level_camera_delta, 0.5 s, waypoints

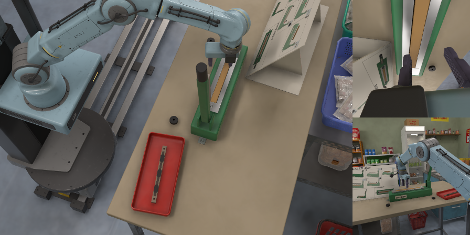R 135 1213 826, 0 100 0, -100 0 3, 53. Base. Camera 1329, -3 89 46, 100 3 0

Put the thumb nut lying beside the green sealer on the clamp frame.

R471533616500391500489 B500500500
